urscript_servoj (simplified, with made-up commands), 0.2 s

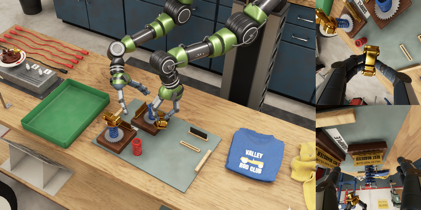R joints 20 16 68 55 -61 158, 619 -233 97, 0 68 -73, -100 1 0, 126, tips 0 -75 145, 12 74 147, -12 74 146. L joints -25 46 48 -14 -109 -18, 712 -39 201, 35 -15 -92, -66 66 -36, 17, tips 0 20 145, 12 -13 147, -12 -13 146. Torso joints 797. Base. Camera 1514 502 1232, -58 -40 -71, -56 83 -1
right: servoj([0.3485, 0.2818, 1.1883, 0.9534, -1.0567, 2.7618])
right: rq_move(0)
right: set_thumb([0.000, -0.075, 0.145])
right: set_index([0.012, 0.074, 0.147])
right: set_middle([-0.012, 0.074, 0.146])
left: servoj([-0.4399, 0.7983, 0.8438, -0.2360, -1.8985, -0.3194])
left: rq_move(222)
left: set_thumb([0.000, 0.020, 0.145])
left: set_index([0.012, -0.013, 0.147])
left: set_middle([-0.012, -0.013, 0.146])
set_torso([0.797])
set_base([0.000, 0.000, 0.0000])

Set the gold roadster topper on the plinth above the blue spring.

right: set_index([0.012, 0.073, 0.147])
right: set_middle([-0.012, 0.073, 0.147])
left: servoj([-0.4793, 0.8002, 0.8305, -0.3676, -1.8677, -0.5006])
left: rq_move(251)
left: set_thumb([0.000, 0.005, 0.139])
left: set_index([0.012, 0.000, 0.141])
left: set_middle([-0.012, -0.002, 0.142])
set_base([0.000, 0.000, 0.0001])
